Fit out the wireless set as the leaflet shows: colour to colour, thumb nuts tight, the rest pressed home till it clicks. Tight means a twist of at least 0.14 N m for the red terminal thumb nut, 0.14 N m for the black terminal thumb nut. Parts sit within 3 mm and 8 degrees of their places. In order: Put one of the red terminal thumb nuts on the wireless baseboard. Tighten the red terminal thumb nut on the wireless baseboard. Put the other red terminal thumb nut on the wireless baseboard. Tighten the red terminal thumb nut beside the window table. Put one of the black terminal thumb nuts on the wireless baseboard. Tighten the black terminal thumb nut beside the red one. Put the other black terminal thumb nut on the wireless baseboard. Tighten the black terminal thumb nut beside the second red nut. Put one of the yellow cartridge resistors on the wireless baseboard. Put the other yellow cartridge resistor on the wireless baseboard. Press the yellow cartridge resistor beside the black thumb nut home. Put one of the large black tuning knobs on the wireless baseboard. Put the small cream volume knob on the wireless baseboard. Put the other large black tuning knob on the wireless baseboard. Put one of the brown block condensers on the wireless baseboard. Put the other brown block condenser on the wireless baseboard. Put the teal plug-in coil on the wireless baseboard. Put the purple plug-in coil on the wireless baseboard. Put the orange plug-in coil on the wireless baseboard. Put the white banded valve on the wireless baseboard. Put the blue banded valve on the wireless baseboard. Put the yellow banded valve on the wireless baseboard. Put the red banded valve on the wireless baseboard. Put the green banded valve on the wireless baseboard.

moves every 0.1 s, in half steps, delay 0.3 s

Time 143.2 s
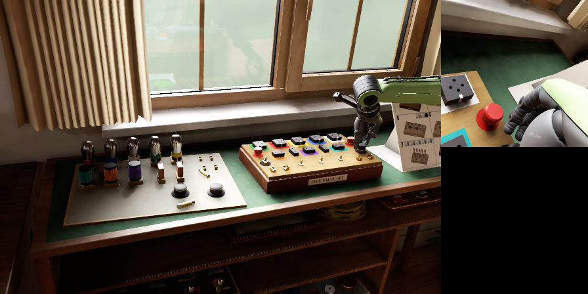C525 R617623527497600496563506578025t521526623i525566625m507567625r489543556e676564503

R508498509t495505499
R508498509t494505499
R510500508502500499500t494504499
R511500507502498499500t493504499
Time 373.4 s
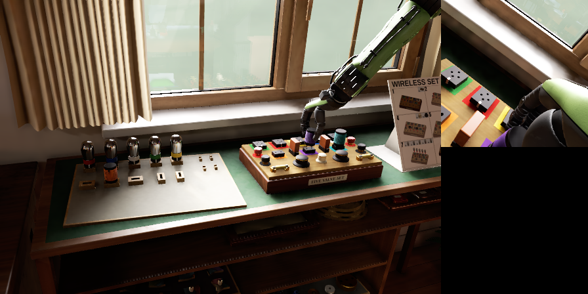C525 R574613520496600498460500592027t515526624i524568625m506568625r490543556e635510508

R500508500
R500508500
R500508500
R500506500500500500500
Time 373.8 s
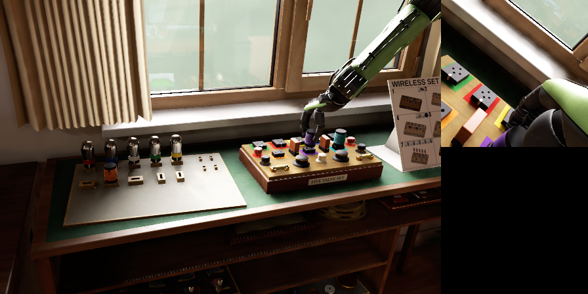C525 R574614520500600501459499591027t515526624i524568625m506568625r490543556e635512507

hold
hold
hold
R499504498500500500500t501514496i499492498m500494498
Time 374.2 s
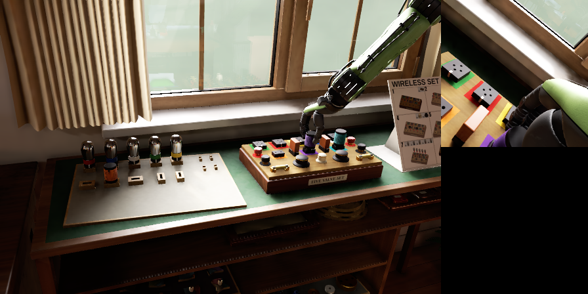C525 R574616520500600501459500591027t515526624i524568625m506568625r490543556e635514505

R499508498t501517496i499491498m500492498
R500508500
R500508500500500500500i498490498
R500510500t502519495i498489498m500490497
R500510500t502522493i498488496m500489496
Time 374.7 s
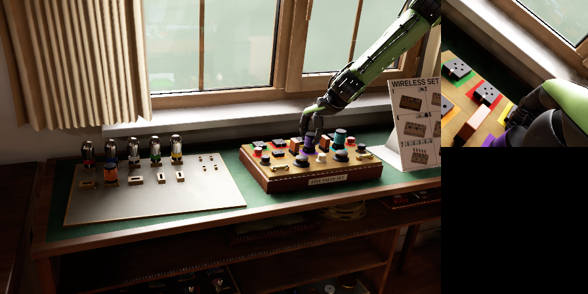C525 R574616520501600500459500591026t515526624i524567625m506568625r490543556e635515505

Rt503524492i498487496m500488496
hold
hold
R502504499
R502498499
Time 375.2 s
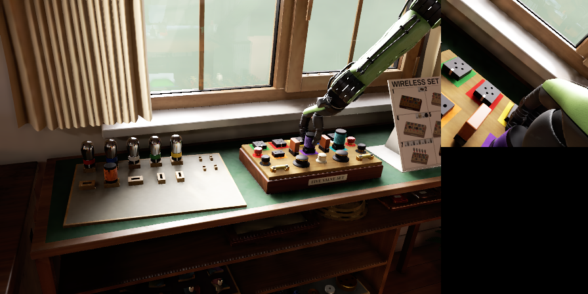C525 R574617520501600500459500591025t515527624i524567625m506568625r490543556e635516504

R500498500
R500498500
R502496499t502521494i499488497m500489497
Rt502519495i499489498m500490497
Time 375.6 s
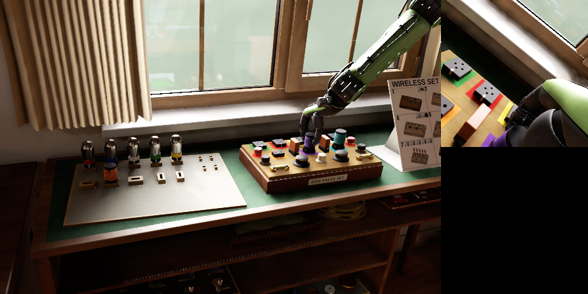C525 R574617520501600500459500591025t515527624i524567625m506568625r490543556e635515504

Rt502521494i498488497m500489496
Rt503524492i498487496m499488495
Rt502519494i498490497m500491496
Rt501506498i500497499m500497499
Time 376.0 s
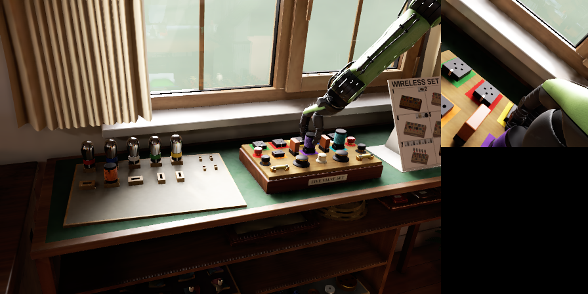C525 R574616520501600500459500591026t515526624i524567626m506568625r490543556e635515505

R502498499500502500500t500499500i500501500m500501500
Rt500498500i500502500m500502500
R501496497500500500500t500497500i500503500m500503500
R502488499t500496500i500504500m500504500
R500478500501498502500t500495500i500506500m500505500r500498504
R493466497504500502500i499504500m500503500r500497506
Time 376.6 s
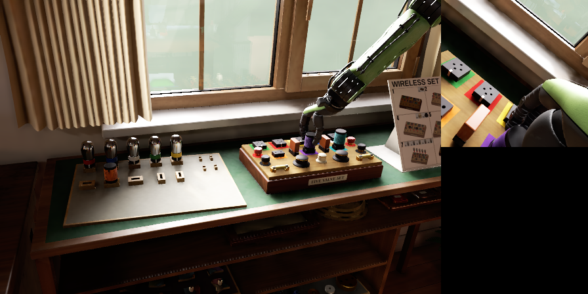C525 R574616520500600500460500592030t515524624i524569626m506570626r490543556e635515505

R482460495507502503500r500497507
R459472496508504504500r500499506
R437488499507508507500t500499500r500500504
R438498500506510506500
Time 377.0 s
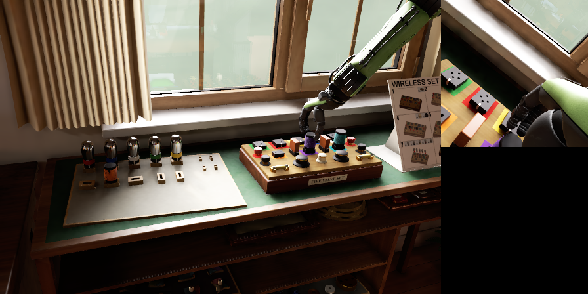C525 R573610520499600503460497592040t515519624i524575626m506575626r490541560e634511508

R452498500503508505500r500500501
R473498499
hold
hold
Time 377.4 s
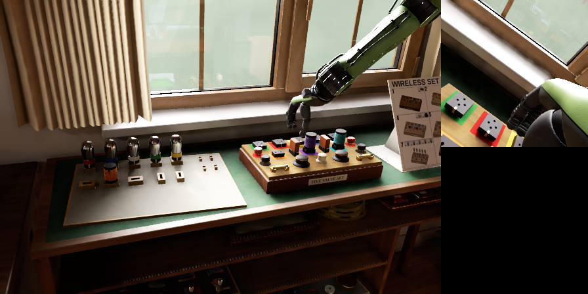C525 R561608520495600507465491593041t515519624i523575626m506575626r490540565e629515506

hold
hold
hold
B502500500
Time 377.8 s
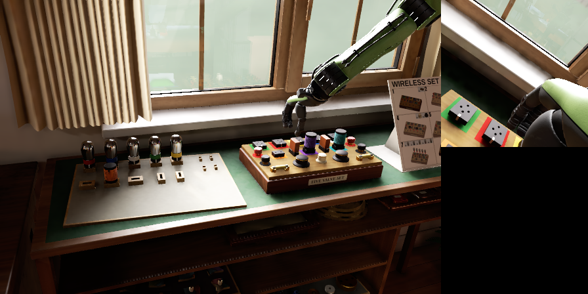C525 R559608520494600508466491594041t515519624i523575626m506575626r490540566e628517504

B508500500
B516500500
B525500500
B533500500
B541500500
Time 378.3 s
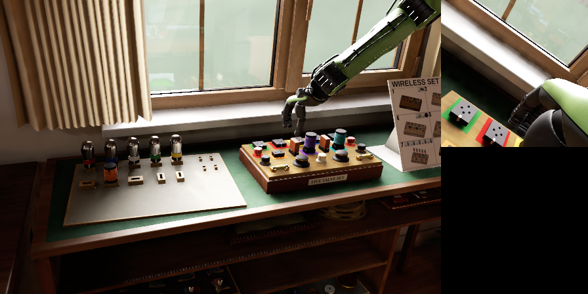C525 R558608519494600508466491594041t515519624i523575626m506575626r490540566e627517504

B548500500
B554500500
B559500500
B563500500
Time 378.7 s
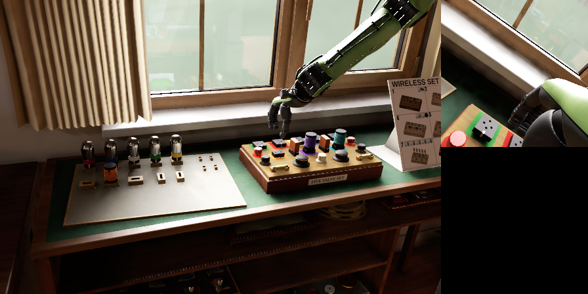C525 R544608515494600508466491594041t515519624i523575626m506575626r490540566e613517500

B567500500
B569500500
B570500500
B570500500
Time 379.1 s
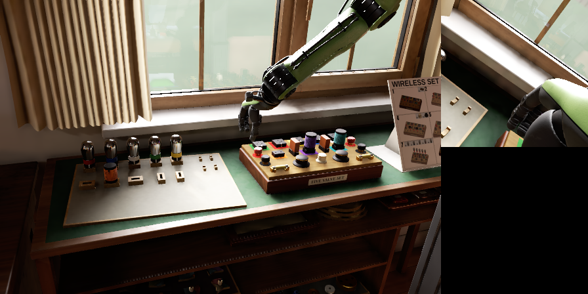C525 R520608507494600508466491594041t515519624i523575626m506575626r490540566e589517492

B569500500
B567500500
B563500500
B559500500
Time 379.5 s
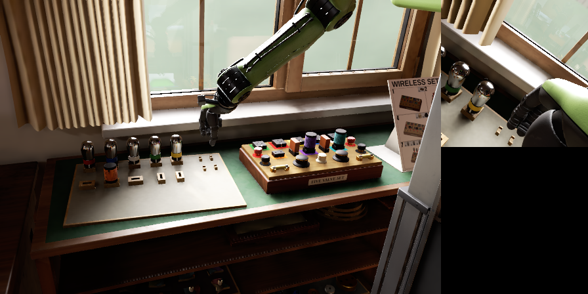C525 R491608497494600508466491594041t515519624i523575626m506575626r490540566e560517482

B554500500
B547500500
B541500500
B533500500
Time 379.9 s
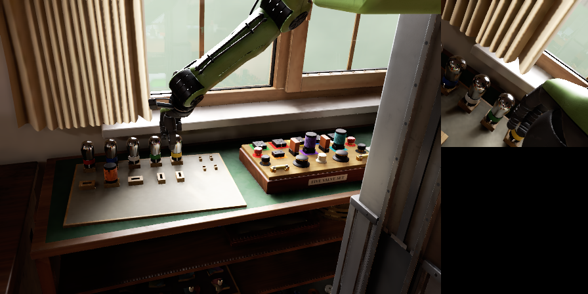C525 R464608489494600508466491594041t515519624i523575626m506575626r490540566e534517473

B525500500
B517500500
B508500500
hold
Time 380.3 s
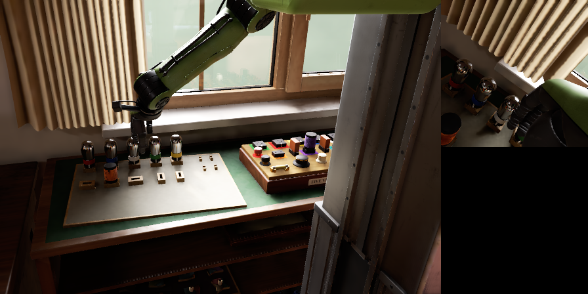C525 R447608483494600508466491594041t515519624i523575626m506575626r490540566e516517468

hold
R490500499
R471502500501502502500
R451506499503504501500
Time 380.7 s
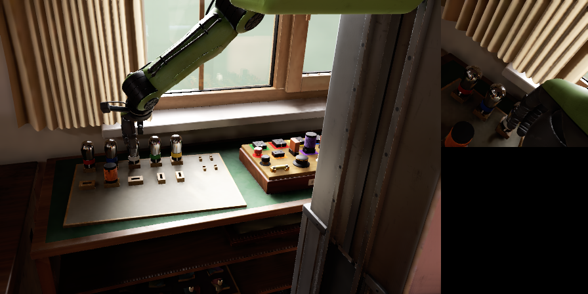C525 R443608481494600508466491594041t515519624i523575626m506575626r490540566e512517466

R438514498500508500500
R440526499499512498500
R450536500497512495500
R470536498495510496500
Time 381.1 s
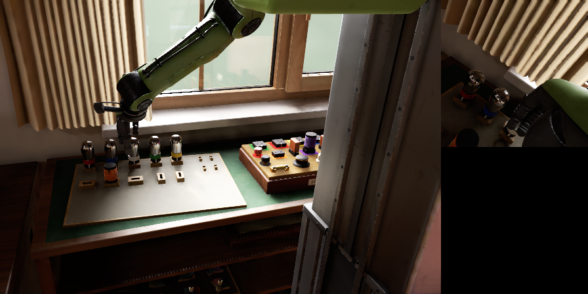C525 R437608482494599508468490594041t515519624i523575626m506575626r490540566e509521463

R489528498495506496500
R500514500
R501502502
hold
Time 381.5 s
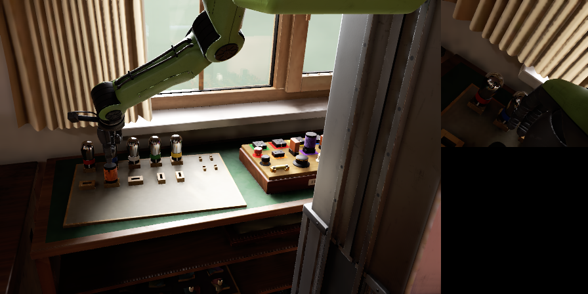C525 R427616481497600506475494597041t515519624i523575626m506575626r490540566e499531453

hold
hold
hold
hold
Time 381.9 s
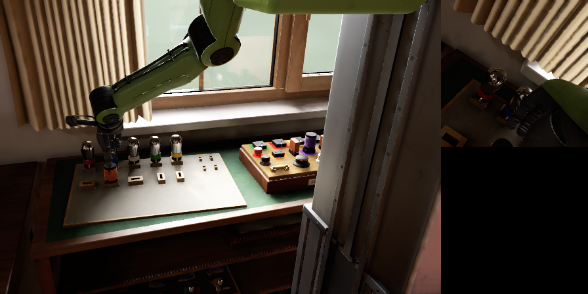C525 R427618481498600505476495597041t515519624i523575626m506575626r490540566e497532451

R498498501
hold
hold
hold
R502512499
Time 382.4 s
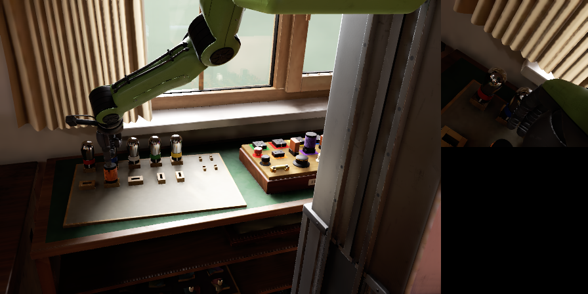C525 R427618481498600505476495597041t515519624i523575626m506575626r490540566e497532452

R503526501496500498500
R501538502493502497500
R498542501494502499500t500504500i500495500m500495500
R500534500494500499500t500511500i500489500m500489500
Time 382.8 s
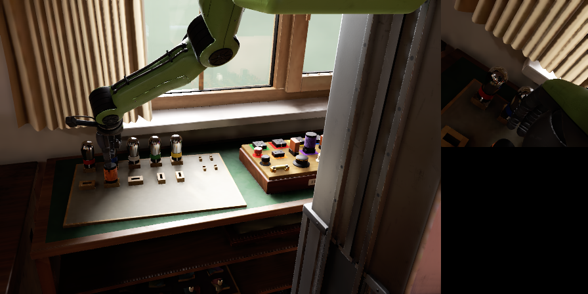C525 R427619481499600504476496597041t515519624i523575626m506575626r490540566e497532451

R502522499t500504499i500497499m500498499
Rt500501500i500497499m500499499
R501502502500502500500t500502499i500497499m500497499
Rt501508499i500493499m500493499r500500499
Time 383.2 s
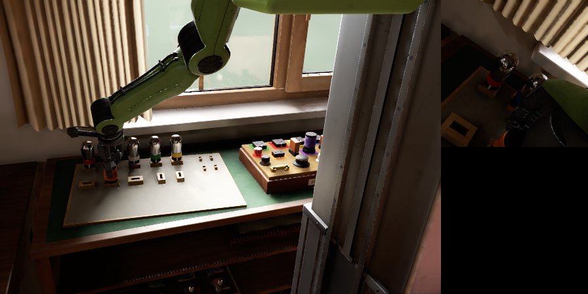C525 R426627481500600500477500597029t515524624i524568626m506569626r490540566e492536446

R500500500500500500500t501514497i499492499m500492498r500500497
R500500500500498500500t501515497m500493498
Rr500500497
Rr500500497
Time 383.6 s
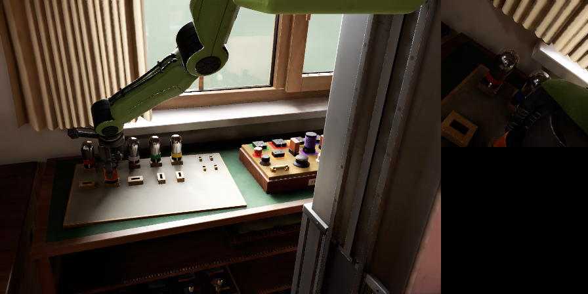C525 R427628481500600500477500597027t515524624i524566625m506568625r490540565e491536445

R500500500
R500498500r500500497
R500488500503500501500
R500476500r500501497
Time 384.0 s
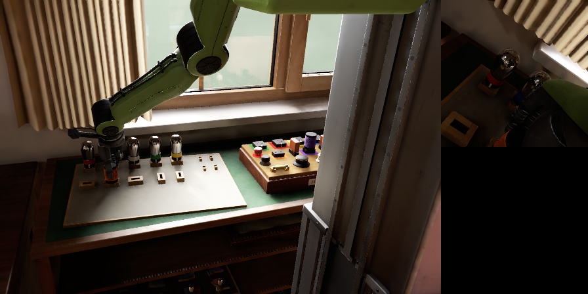C525 R427628481500600500477500597027t515525624i524566625m506568625r490540561e492536445

R503466501505498504500
R506456498506496506500
R526444495508492504500r500501499
R550438489508488504500
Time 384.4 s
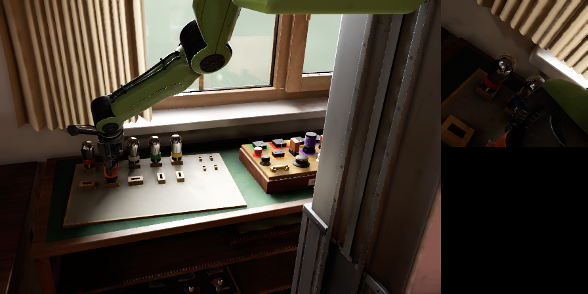C525 R426625482499600502476498597027t515525624i524566625m506568625r490541558e493535447

R577452483504490502500
R591472478498496501500r500501499
R585488480496500501500
R567496485496502498500
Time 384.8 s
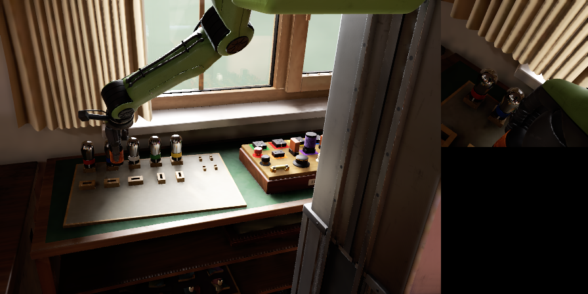C525 R434612480495600507470492595027t515525624i524566625m506568625r490542556e504527457

R539502491
R514504496497502499500
hold
hold
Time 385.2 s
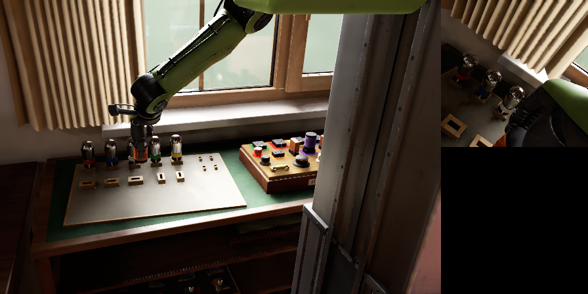C525 R450609477496600505470494595027t515525624i524566625m506568625r490543556e516517466

hold
hold
hold
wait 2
B498500500
